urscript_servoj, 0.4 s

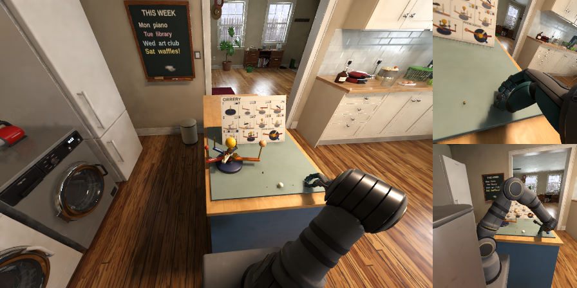R joints 55 27 -6 109 82 41 -79, 408 -327 887, 36 34 -87, 80 -60 9, 18, tips 13 24 105, 20 54 105, 6 55 106. Torso joints 496. Base. Head -5 39. Camera 24 151 1479, 77 -7 -63, -9 -100 0
servoj([0.9568, 0.4689, -0.1132, 1.9107, 1.4269, 0.7226, -1.3811])
rq_move(198)
set_thumb([0.013, 0.024, 0.105])
set_index([0.020, 0.054, 0.105])
set_middle([0.006, 0.055, 0.106])
set_torso([0.496])
set_base([0.000, 0.000, 0.0000])
set_head([-0.0858, 0.6872])

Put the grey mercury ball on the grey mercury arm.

servoj([0.9570, 0.4698, -0.1125, 1.9122, 1.4281, 0.7222, -1.3835])
rq_move(255)
set_thumb([0.014, 0.034, 0.102])
set_index([0.019, 0.049, 0.104])
set_middle([0.005, 0.049, 0.104])
set_base([0.000, 0.000, 0.0001])
set_head([-0.0842, 0.6870])
